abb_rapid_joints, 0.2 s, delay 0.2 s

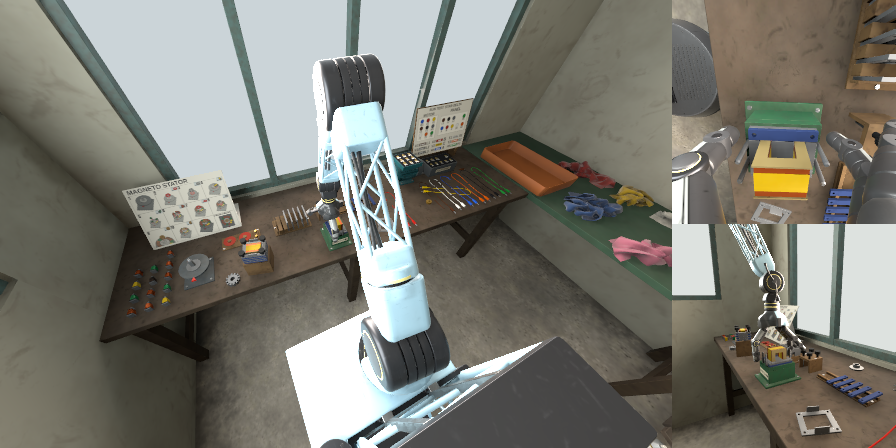R joints 6 41 -4 112 5 26 -9, 658 -91 94, 0 0 -100, 100 -6 0, 119, tips 0 -73 176, 30 125 157, 0 69 178, -30 125 157. Torso joints 557. Camera 11 171 925, 59 -27 -76, -42 -91 0
MoveAbsJ [5.8,41.2,-3.5,112.4,4.9,26.5,-9.2], vmax, fine, tool0;
g_MoveTo 118.7;
Set_thumb [0.0,-72.9,176.3];
Set_index [30.3,124.7,157.1];
Set_middle [0.0,69.0,178.3];
Set_ring [-30.3,124.6,156.8];
Set_torso [556.6];

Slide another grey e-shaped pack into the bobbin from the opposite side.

MoveAbsJ [5.7,40.0,-3.6,112.5,4.8,27.6,-9.1], vmax, fine, tool0;
g_MoveTo 118.0;
Set_thumb [0.0,-71.7,176.3];
Set_index [30.3,123.7,157.4];
Set_middle [0.0,69.5,178.2];
Set_ring [-30.3,124.5,156.9];
